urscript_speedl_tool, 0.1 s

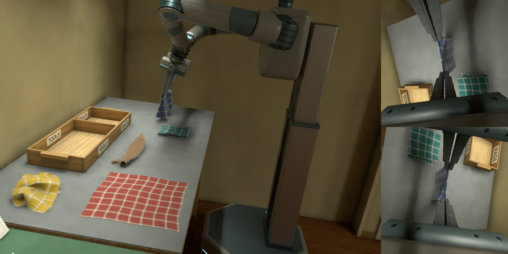R -71 444 1851, -28 94 -17, -96 -26 13, 2. L -85 446 1732, -25 96 12, 96 26 -13, 4. Base. Camera 604, 3 34 94, 99 -10 0

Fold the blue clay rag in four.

speedl(in_tool([-0.012, 0.095, 0.076, -0.66, -0.02, -0.15]), a=5) # right
rq_move(252) # right
speedl(in_tool([-0.011, -0.099, 0.073, 0.70, -0.05, 0.07]), a=5) # left
rq_move(252) # left
set_base([0.000, 0.000, 0.00])
